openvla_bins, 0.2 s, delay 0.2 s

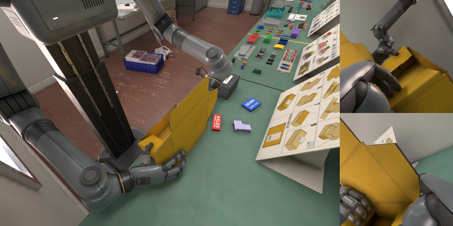R -13 124 521, 39 -46 80, 92 21 -33, 96, tips 18 -9 122, 29 105 124, 6 106 125, -18 107 121. L 89 21 635, -14 83 53, 61 -35 71, 54, tips 16 -10 124, 27 -80 125, 6 -80 125, -16 -80 121. Base. Camera 1347, -6 -68 -73

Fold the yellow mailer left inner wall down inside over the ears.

128 128 128 128 128 128 253 128 128 128 128 128 128 128 128 128 128 128 128 128 128 128 128 128 128 102 129 126 128 128 128 128 128 128 128 128 128 128 128 128 128
